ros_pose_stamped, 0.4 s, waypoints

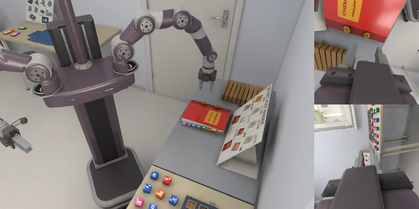R 219 -341 220, 81 56 -19, -9 -20 -98, 17. L 152 623 166, 0 0 -100, -70 -72 0, 50. Base. Camera 1051 -42 1016, -70 27 -66, 40 92 -5
right_pose: {position: {x: 0.2194, y: -0.3406, z: 0.2199}, orientation: {x: -0.702, y: 0.318, z: -0.327, w: 0.547}}
right_gripper: {position: 0.0175}
left_pose: {position: {x: 0.1523, y: 0.6227, z: 0.1665}, orientation: {x: -0.927, y: 0.375, z: -0.002, w: 0.001}}
left_gripper: {position: 0.0502}
base: {forward: 0.0000, left: 0.0000, turn_left: 0.000}

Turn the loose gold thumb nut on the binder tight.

right_pose: {position: {x: 0.2194, y: -0.3405, z: 0.2201}, orientation: {x: -0.702, y: 0.319, z: -0.326, w: 0.547}}
left_pose: {position: {x: 0.1521, y: 0.6230, z: 0.1749}, orientation: {x: -0.927, y: 0.375, z: -0.002, w: -0.002}}
